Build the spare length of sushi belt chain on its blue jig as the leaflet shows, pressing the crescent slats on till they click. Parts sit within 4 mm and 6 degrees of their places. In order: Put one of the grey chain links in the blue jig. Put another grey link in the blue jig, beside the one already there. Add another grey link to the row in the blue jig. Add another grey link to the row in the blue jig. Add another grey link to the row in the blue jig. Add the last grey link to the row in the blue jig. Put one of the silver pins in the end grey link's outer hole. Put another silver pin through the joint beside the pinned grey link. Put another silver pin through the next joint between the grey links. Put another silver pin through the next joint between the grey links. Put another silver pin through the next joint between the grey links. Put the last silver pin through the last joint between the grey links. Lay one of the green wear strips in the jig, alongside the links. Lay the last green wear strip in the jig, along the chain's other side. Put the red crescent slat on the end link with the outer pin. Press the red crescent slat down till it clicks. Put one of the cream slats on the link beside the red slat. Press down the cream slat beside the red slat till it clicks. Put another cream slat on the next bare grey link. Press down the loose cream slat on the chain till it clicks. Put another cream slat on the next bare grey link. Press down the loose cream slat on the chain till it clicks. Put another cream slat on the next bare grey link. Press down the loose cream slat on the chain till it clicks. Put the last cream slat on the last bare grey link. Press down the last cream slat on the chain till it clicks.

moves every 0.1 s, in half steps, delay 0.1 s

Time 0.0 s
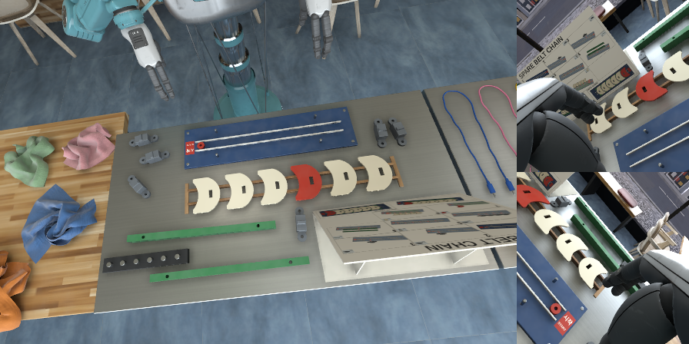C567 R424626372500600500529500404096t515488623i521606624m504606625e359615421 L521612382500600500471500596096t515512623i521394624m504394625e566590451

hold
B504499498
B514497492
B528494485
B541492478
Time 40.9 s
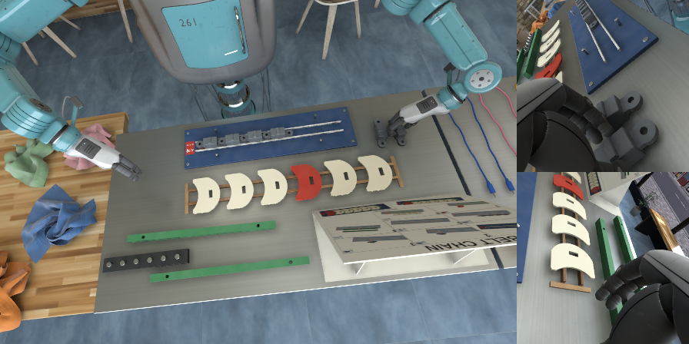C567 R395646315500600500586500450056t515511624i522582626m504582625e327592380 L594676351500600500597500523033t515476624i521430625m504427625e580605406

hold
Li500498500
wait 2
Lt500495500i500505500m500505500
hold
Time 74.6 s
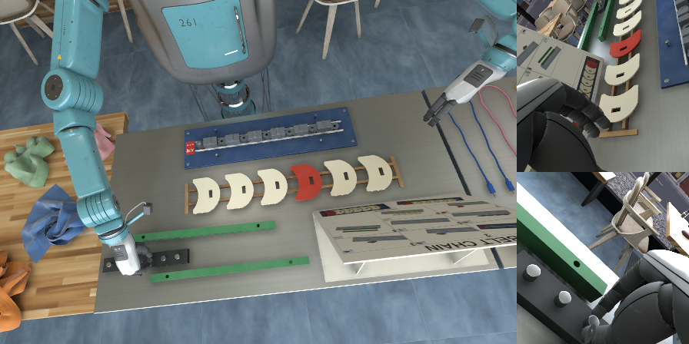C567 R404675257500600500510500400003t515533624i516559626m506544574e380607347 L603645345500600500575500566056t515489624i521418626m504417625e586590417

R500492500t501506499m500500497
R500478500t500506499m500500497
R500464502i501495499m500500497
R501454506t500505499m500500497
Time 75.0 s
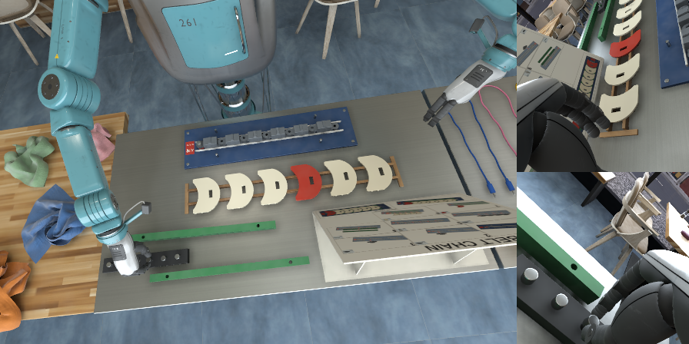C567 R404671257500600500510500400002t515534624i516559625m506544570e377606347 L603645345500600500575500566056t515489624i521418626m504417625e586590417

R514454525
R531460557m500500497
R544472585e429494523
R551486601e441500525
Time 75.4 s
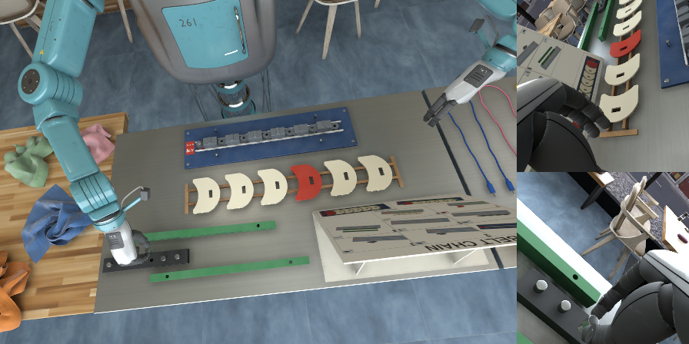C567 R409663265500600499510499400002t515534624i516559626m506544567e368604349 L603645345500600500575500566056t515489624i521418626m504417625e586590417

R554498608e458508524
R556502610e472514521
R558502610e482516516
R558502610e491518511
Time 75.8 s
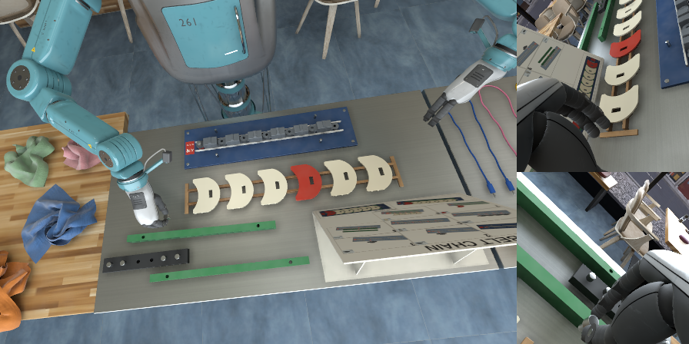C567 R421662290500600499509499400002t515534624i516559626m506544567e357606355 L603645345500600500575500566056t515489624i521418626m504417625e586590417

R558504610e501520508
R558502610e512522505
R558502610e520524500
R558502610e530528497
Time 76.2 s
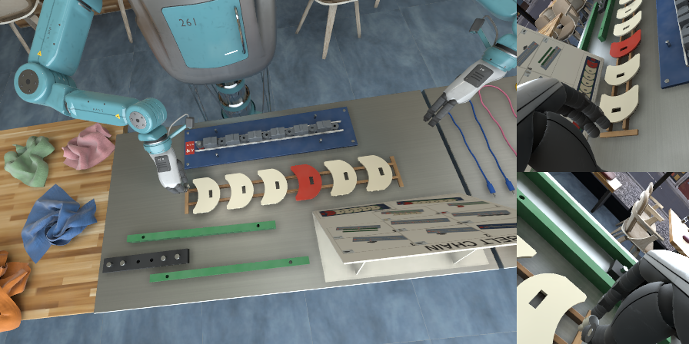C567 R433662313500600499509499400002t515534624i516559626m506544567e359611356 L603645345500600500575500566056t515489624i521418626m504417625e586590417

R556502608502500500500e540532498
R556500608e551534497
R556504608e558538498
R554508604e566540500
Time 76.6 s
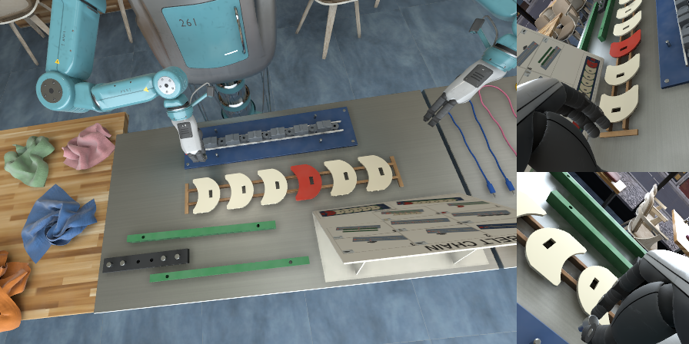C567 R445662336500600500509499400002t515534624i516559626m506544567e369618356 L603645345500600500575500566056t515489624i521418626m504417625e586590417

R544518585e558538507
R529532557e539532512
R515532532
R507520513
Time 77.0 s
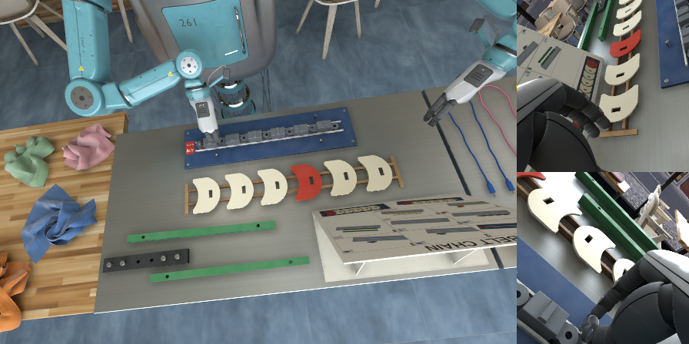C567 R452667349500600500509500400002t515534624i516559626m506544567e378625358 L603645345500600500575500566056t515489624i521418626m504417625e586590417

hold
hold
Rt502505498i500495498
hold
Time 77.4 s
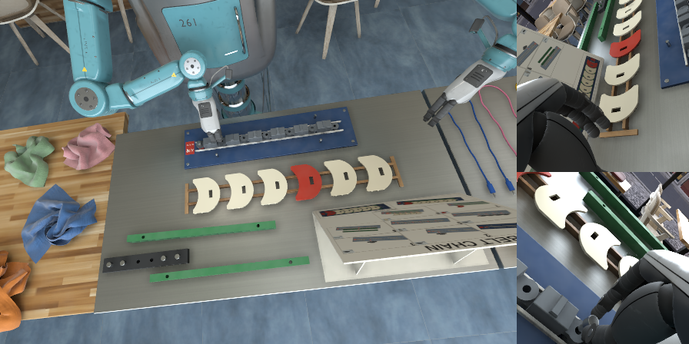C567 R452668350500600500509500400002t515534624i516558626m506544567e378625358 L603645345500600500575500566056t515489624i521418626m504417625e586590417

R498504500498500498500
R496508500494500497500
R496510500
R500510500
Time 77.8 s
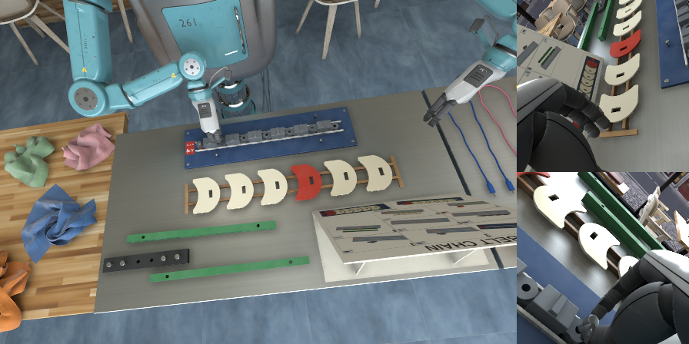C567 R451669349501600498509498400002t516534624i516558625m506544567e377625358 L603645345500600500575500566056t515489624i521418626m504417625e586590417

R500514500
R500516500
R500518500
R500516500t500505499
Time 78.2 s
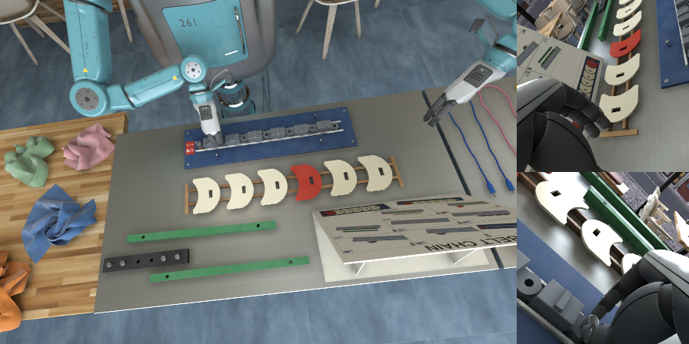C567 R451673349501600497509497400002t516534624i516558625m506544567e377627360 L603645345500600500575500566056t515489624i521418626m504417625e586590417

hold
hold
hold
Rt500503499i501498499
Rt500500499i500499500
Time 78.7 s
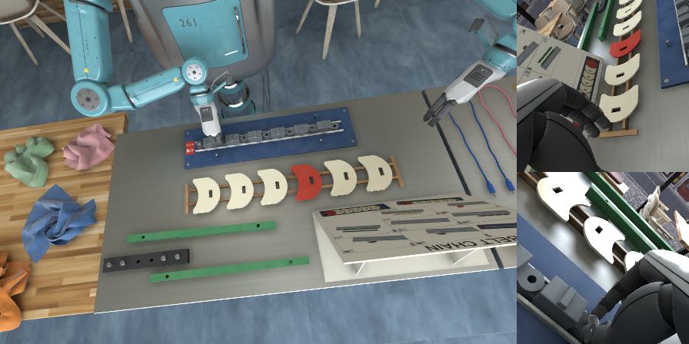C567 R451674349501600497509497400003t516534624i516558625m506544567e376627360 L603645345500600500575500566056t515489624i521418626m504417625e586590417

Rt500499500i500501500
Rt500498500i499502500
Rt500498500
Rt500497500i499503500
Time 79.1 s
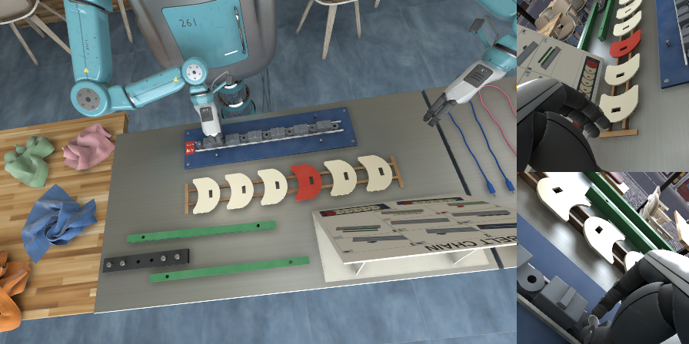C567 R451674349501600497509497400005t516532624i516560625m506544567e376627360 L603645345500600500575500566056t515489624i521418626m504417625e586590417

Rt500492500i500509500m500500502
Ri500509500m500499505
Ri500507500
Rt499498500m500500505
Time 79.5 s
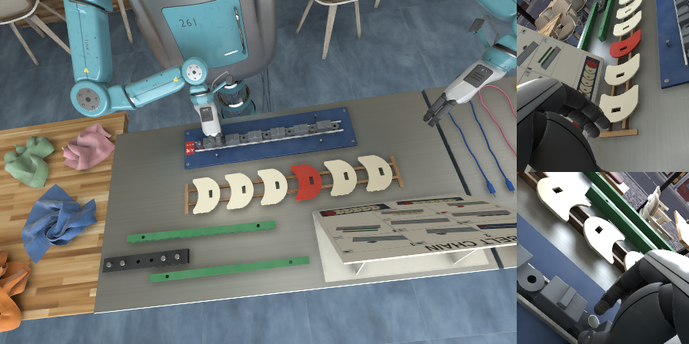C567 R451674349501600497509497400015t516525624i516567625m506544569e376627360 L603645345500600500575500566056t515489624i521418626m504417625e586590417

Rm500500502
Rm500500502
R500490500
R500472500
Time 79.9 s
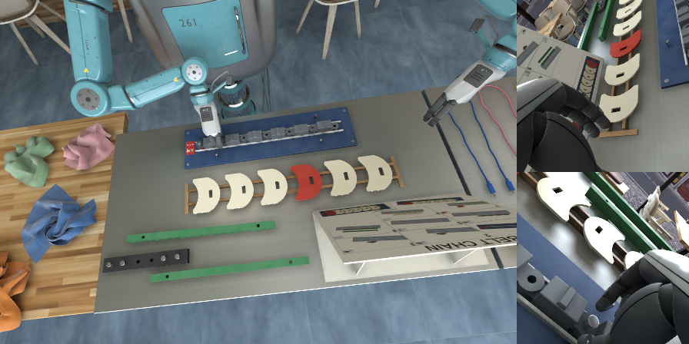C567 R451674349501600498509497400018t515523624i515570625m506543573e376627360 L603645345500600500575500566056t515489624i521418626m504417625e586590417

R495456485
R484454458504500502500e482464478
R473464429506500503500e464454478
R463482406e451456485
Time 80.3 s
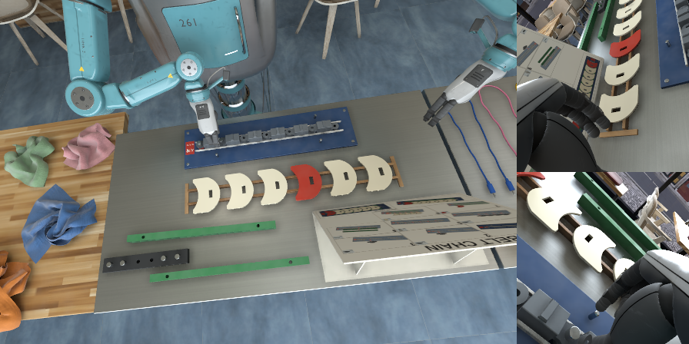C567 R450666346501600498510498400018t515523624i515570625m506543574e375623357 L603645345500600500575500566056t515489624i521418626m504417625e586590417

R456494393e448462493
R452500387e454464496
R452500387
R454500387
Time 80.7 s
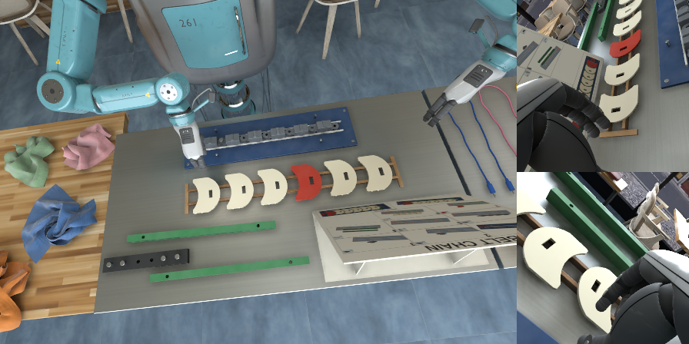C567 R441664325500600500509500400018t515523624i515570625m506543574e365615355 L603645345500600500575500566056t515489624i521418626m504417625e586590417

R454500387
R454500387
R454500387e501476488
R454500387e511476485
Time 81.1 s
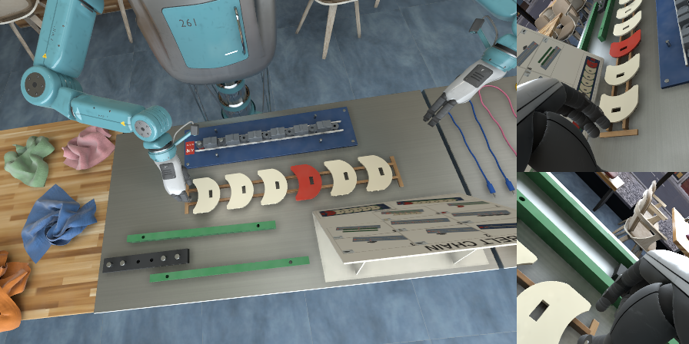C567 R431664298500600501509501400018t515523624i515570625m506543574e362608353 L603645345500600500575500566056t515489624i521418626m504417625e586590417

R454500389e522480482
R454500389
R456504389
R458512394
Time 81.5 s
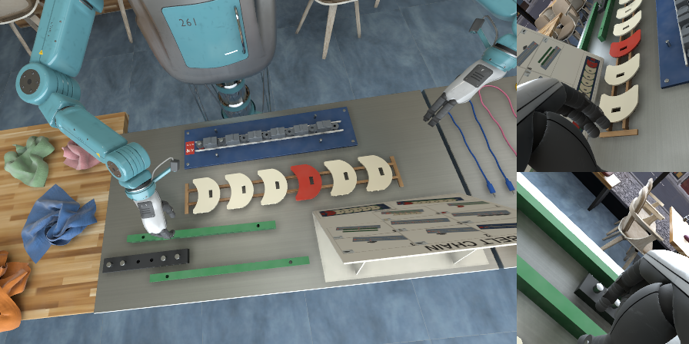C567 R422664277500600501509501400018t515523624i515570625m506543574e366605350 L603645345500600500575500566056t515489624i521418626m504417625e586590417

R466522414
R479536444
R491536471
R497522492
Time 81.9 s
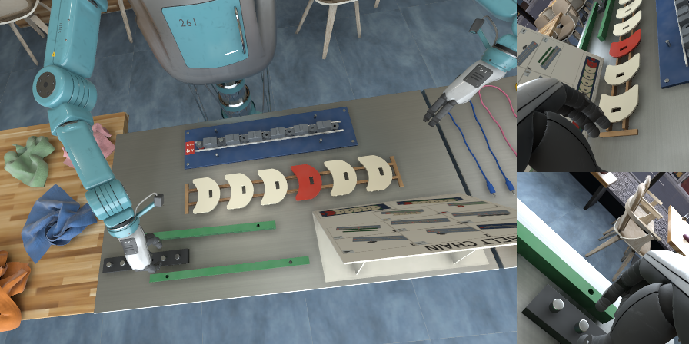C567 R414669258501600501509501400018t515523624i515570625m506543574e382605346 L603645345500600500575500566056t515489624i521418626m504417625e586590417

R500508500
hold
hold
hold
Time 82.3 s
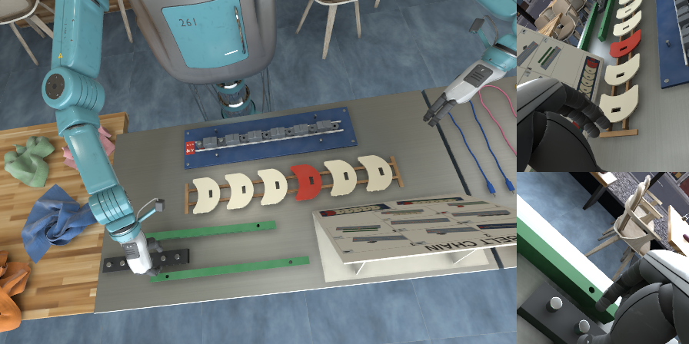C567 R414671258500600500509500400018t515523624i515570625m506543574e382606346 L603645345500600500575500566056t515489624i521418626m504417625e586590417

hold
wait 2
R502502500
hold
hold
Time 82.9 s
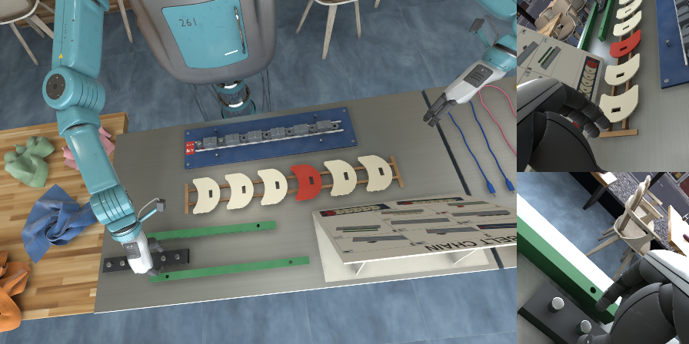C567 R415671258500600500510500400018t515523624i515570625m506543574e382606346 L603645345500600500575500566056t515489624i521418626m504417625e586590417

hold
R500508502t500504500i500496500
R500518502
R500520500t500504500i500495500
R500516498t500503500i500495500
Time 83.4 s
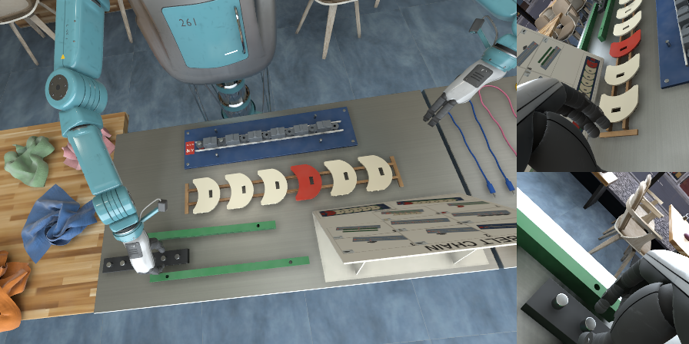C567 R415674258500600500509500400013t515527624i516567625m506543574e384607347 L603645345500600500575500566056t515489624i521418626m504417625e586590417

Rt500503500i500495500
Rt500503500i500495500
Rt500503500i500495500
Rt500503500i500495500
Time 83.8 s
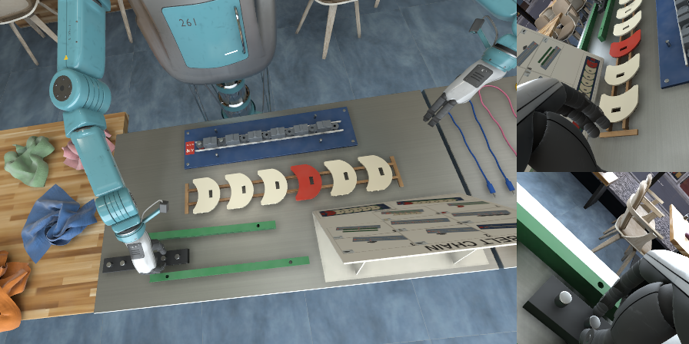C567 R415675258500600500509500400006t515530624i516561626m506543574e385607347 L603645345500600500575500566056t515489624i521418626m504417625e586590417

Rt500503500i501495500
Rt500504500i501494500
Rt500501500i500497499
R500498502t500504499i500495498m500500498
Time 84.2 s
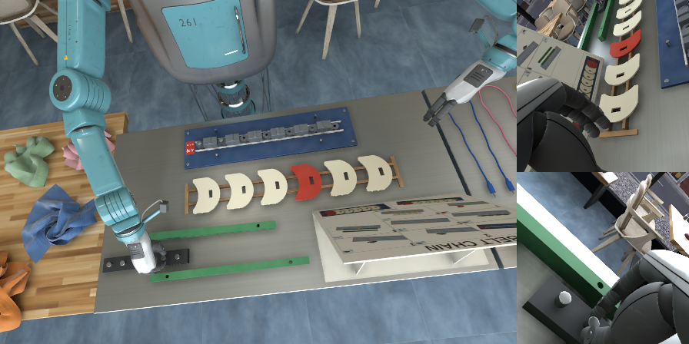C567 R415675258500600500509500400004t515532625i516557626m506543574e385607347 L603645345500600500575500566056t515489624i521418626m504417625e586590417

R500486502m500500497
R500470502t500507498i501493498m500500497
R503454506m500500497
R510448519m500500497
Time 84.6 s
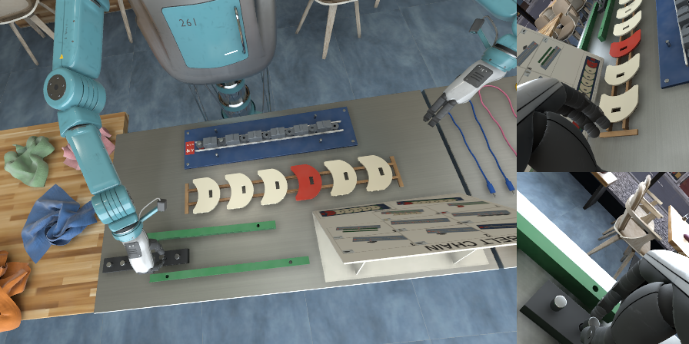C567 R415669258500600500510500400003t515532624i516557626m506543570e380605346 L603645345500600500575500566056t515489624i521418626m504417625e586590417

R529456549t501506499m500500497e443484507
R549470581e441492512
R563486602e452504516
R566496611i501494498m500501498e471512513
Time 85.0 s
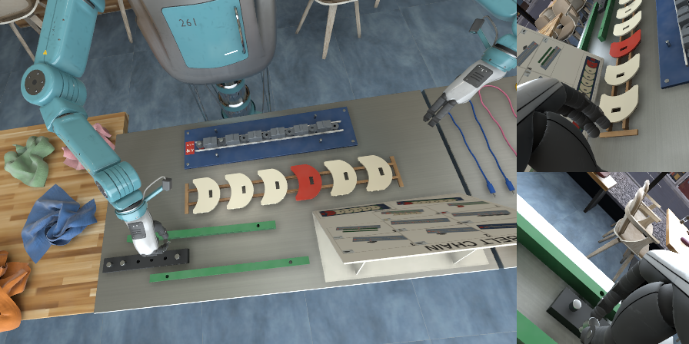C567 R424662273500600499509499400003t515532625i516557626m506544568e369604349 L603645345500600500575500566056t515489624i521418626m504417625e586590417

R568500613
R568502613
R568502613
R570502613
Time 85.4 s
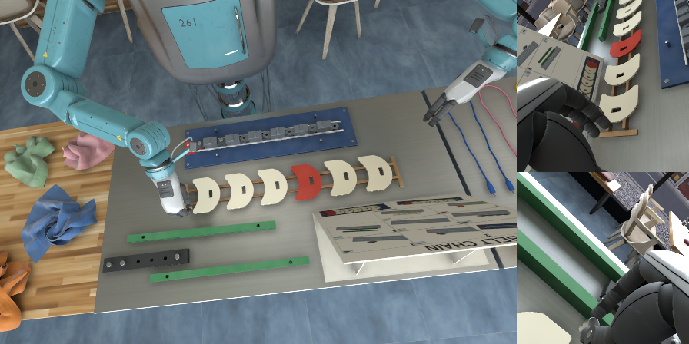C567 R438662297500600499509499400004t515532625i516557626m506545566e367608351 L603645345500600500575500566056t515489624i521418626m504417625e586590417

R570500613e534520497
R570502611e545520496
R568502611e555526497
R568502613e564530500
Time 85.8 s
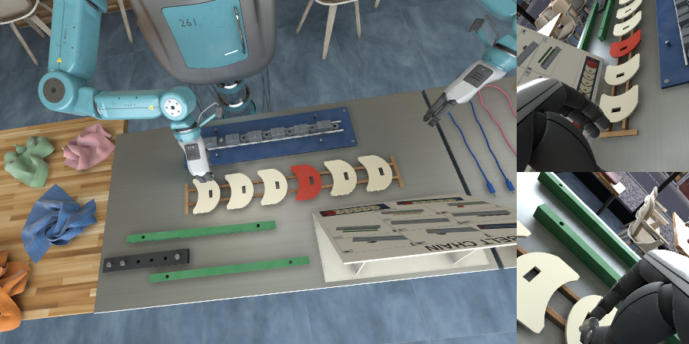C567 R452662320500600499509499400004t515532625i516557626m506545566e375613351 L603645345500600500575500566056t515489624i521418626m504417625e586590417

R568500611
R566500607
R554500589
R540500566
